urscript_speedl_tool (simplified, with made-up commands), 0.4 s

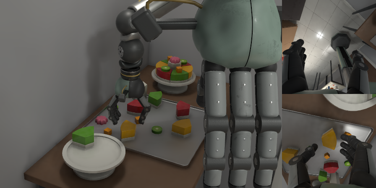R -10 665 1071, 0 100 -1, -98 0 18, 63, tips 0 -41 145, 23 39 147, 0 39 146, -23 39 146. L 92 226 346, 0 100 0, -6 0 100, 126, tips 0 76 145, 23 -74 147, 0 -74 147, -23 -74 147. Base. Camera 741, 2 47 88, 100 -4 0

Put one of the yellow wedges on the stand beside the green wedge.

right: speedl(in_tool([0.000, 0.001, 0.068, 0.00, -0.02, -0.02]), a=5)
right: rq_move(150)
right: set_thumb([0.000, 0.014, 0.000])
right: set_index([0.000, -0.013, 0.000])
right: set_middle([0.000, -0.013, 0.000])
right: set_ring([0.000, -0.013, 0.000])
left: speedl(in_tool([0.000, 0.000, 0.000, 0.00, 0.00, 0.00]), a=5)
left: rq_move(0)
left: set_thumb([0.000, 0.000, 0.000])
left: set_index([0.000, 0.000, 0.000])
left: set_middle([0.000, 0.000, 0.000])
left: set_ring([0.000, 0.000, 0.000])
set_base([0.000, 0.000, 0.000])
